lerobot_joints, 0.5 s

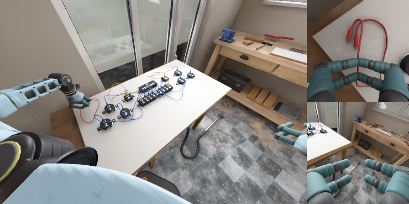R joints -10 19 32 135 39 -64 64, 490 -395 233, 93 0 -36, 11 -96 27, 25, tips 19 -21 109, 19 21 109, -19 21 109, -19 -21 109. L joints 99 100 -117 84 -90 72 -74, 324 610 54, 0 0 -100, 51 -86 0, 0, tips 19 5 107, 19 -5 106, -19 -6 109, -19 5 109. Torso joints 695. Base. Head 22 50. Camera 120 27 591, 60 25 -76, 38 -92 0
{"right_j1.pos": -10.0, "right_j2.pos": 18.5, "right_j3.pos": 31.9, "right_j4.pos": 134.8, "right_j5.pos": 39.3, "right_j6.pos": -64.2, "right_j7.pos": 64.4, "right_grip.pos": 23, "right_thumb_x.pos": 18.6, "right_thumb_y.pos": -21.1, "right_thumb_z.pos": 109.1, "right_index_x.pos": 18.6, "right_index_y.pos": 20.6, "right_index_z.pos": 109.5, "right_middle_x.pos": -18.6, "right_middle_y.pos": 21.1, "right_middle_z.pos": 109.2, "right_ring_x.pos": -18.6, "right_ring_y.pos": -20.8, "right_ring_z.pos": 109.0, "left_j1.pos": 99.5, "left_j2.pos": 99.5, "left_j3.pos": -117.3, "left_j4.pos": 84.4, "left_j5.pos": -89.8, "left_j6.pos": 71.7, "left_j7.pos": -74.4, "left_grip.pos": 0, "left_thumb_x.pos": 18.6, "left_thumb_y.pos": 5.1, "left_thumb_z.pos": 106.6, "left_index_x.pos": 18.6, "left_index_y.pos": -5.2, "left_index_z.pos": 105.9, "left_middle_x.pos": -18.6, "left_middle_y.pos": -6.2, "left_middle_z.pos": 108.8, "left_ring_x.pos": -18.6, "left_ring_y.pos": 4.9, "left_ring_z.pos": 108.9, "t1.pos": 694.9, "forward.pos": 0.0, "left.pos": 0.0, "turn_left.pos": 0.0, "pan.pos": 22.5, "tilt.pos": 49.9}

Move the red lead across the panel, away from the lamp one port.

{"right_j1.pos": -10.0, "right_j2.pos": 18.5, "right_j3.pos": 31.9, "right_j4.pos": 134.8, "right_j5.pos": 39.4, "right_j6.pos": -64.1, "right_j7.pos": 64.4, "right_grip.pos": 23, "right_thumb_x.pos": 18.6, "right_thumb_y.pos": -20.9, "right_thumb_z.pos": 109.1, "right_index_x.pos": 18.6, "right_index_y.pos": 20.6, "right_index_z.pos": 109.4, "right_middle_x.pos": -18.6, "right_middle_y.pos": 21.2, "right_middle_z.pos": 109.1, "right_ring_x.pos": -18.6, "right_ring_y.pos": -20.9, "right_ring_z.pos": 108.9, "left_j1.pos": 101.2, "left_j2.pos": 104.6, "left_j3.pos": -110.0, "left_j4.pos": 90.2, "left_j5.pos": -93.6, "left_j6.pos": 76.6, "left_j7.pos": -72.4, "left_grip.pos": 0, "left_thumb_x.pos": 18.6, "left_thumb_y.pos": -4.0, "left_thumb_z.pos": 98.1, "left_index_x.pos": 18.6, "left_index_y.pos": 9.6, "left_index_z.pos": 92.7, "left_middle_x.pos": -18.6, "left_middle_y.pos": 12.1, "left_middle_z.pos": 90.5, "left_ring_x.pos": -18.6, "left_ring_y.pos": -13.7, "left_ring_z.pos": 89.8, "t1.pos": 695.0, "forward.pos": 0.1, "left.pos": 0.0, "turn_left.pos": 0.0, "pan.pos": 22.4, "tilt.pos": 49.9}
